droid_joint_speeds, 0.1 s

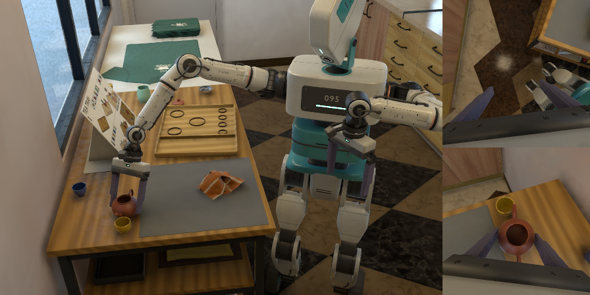R joints -49 123 -10 70 -6 26 -48, 511 -638 851, 47 -3 -88, -7 -100 0, 95. L joints 104 29 -82 106 106 -100 41, 395 91 1036, 0 0 -100, -62 -78 0, 128. Torso joints 343. Base. Camera 1566 112 1872, -79 -29 -53, -32 95 -3

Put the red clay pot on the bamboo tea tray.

[0.17, 0.06, -0.13, 0.07, -0.02, 0.04, 0.06, 0.33, 0.00, 0.01, 0.00, 0.01, 0.00, 0.00, 0.00, 0.00, 0.000, 0.000, 0.000, 0.00]
